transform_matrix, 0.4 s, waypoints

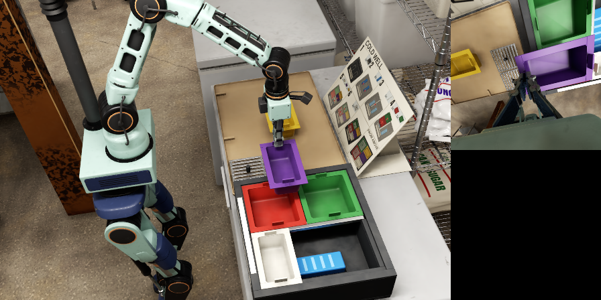R 482 -91 239, 0 1 -100, 0 -100 -1, 3. Base. Camera 289 -1151 1316, 2 70 -72, 99 -12 -9
matrix: 1.000 -0.001 0.000 0.482 -0.001 -1.000 0.008 -0.091 0.000 -0.008 -1.000 0.239; gripper: 0.003
base: 0.000 0.000 0.000

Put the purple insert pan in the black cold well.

matrix: 1.000 -0.003 0.003 0.503 -0.003 -1.000 -0.002 -0.257 0.003 0.002 -1.000 0.239; gripper: 0.000
